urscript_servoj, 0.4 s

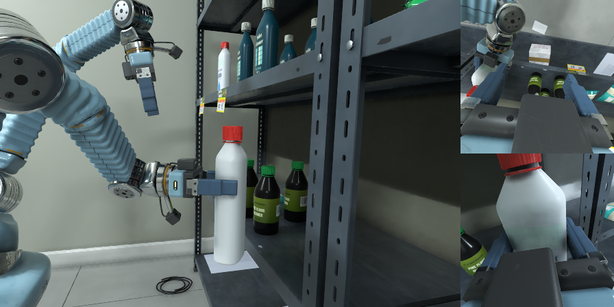R joints -11 38 24 118 -135 90 131, 617 -86 182, 93 -36 0, -36 -93 0, 83. L joints 0 16 46 74 -30 96 -143, 457 91 334, 19 -8 -98, 6 100 -7, 94. Torso joints 231. Camera 451 -643 307, 27 96 -11, 96 -27 2
servoj([-0.1971, 0.6552, 0.4232, 2.0521, -2.3477, 1.5649, 2.2897]) # right
rq_move(31) # right
servoj([-0.0009, 0.2849, 0.7971, 1.2984, -0.5263, 1.6768, -2.4950]) # left
rq_move(0) # left
set_torso([0.231])

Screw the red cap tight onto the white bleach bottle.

servoj([-0.1915, 0.8229, 0.3414, 1.6264, -2.2757, 1.5506, 2.1316]) # right
rq_move(57) # right
servoj([-0.0010, 0.2842, 0.7973, 1.2995, -0.5257, 1.6768, -2.4943]) # left
